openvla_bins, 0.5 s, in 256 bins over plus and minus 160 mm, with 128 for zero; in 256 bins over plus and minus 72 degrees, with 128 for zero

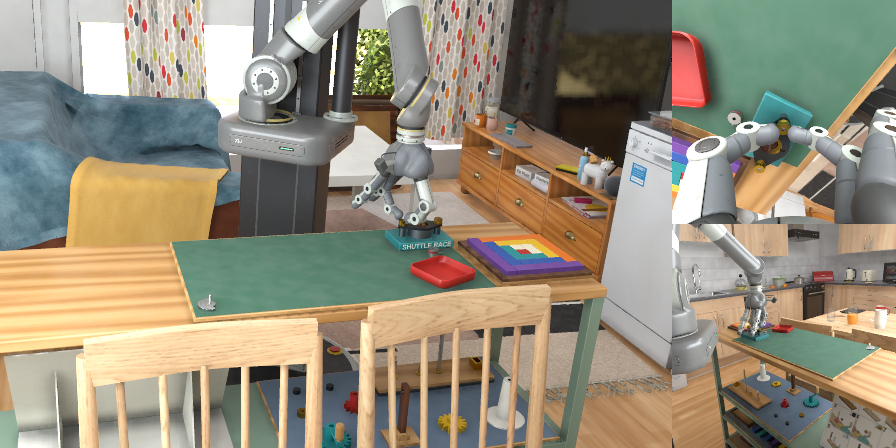R 146 -11 1742, -5 94 34, -68 -29 68, 10, tips 0 -18 159, 30 120 161, 0 15 161, -30 125 157. Base. Camera 1494, 6 -94 -35

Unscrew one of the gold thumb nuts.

128 128 127 133 52 101 0 128 130 127 128 120 135 128 126 126 128 118 136 128 128 128
